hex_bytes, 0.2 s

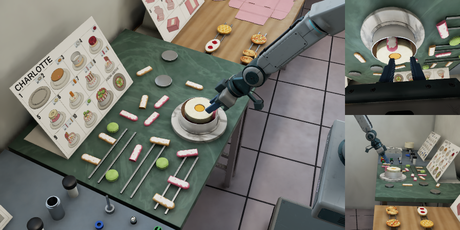R 124 941 900, -52 83 20, -41 -4 -91, 31. Base. Camera 1065, 0 74 67, 100 1 0

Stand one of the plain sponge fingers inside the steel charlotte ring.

6DD96A9457719A9796B6D800800800
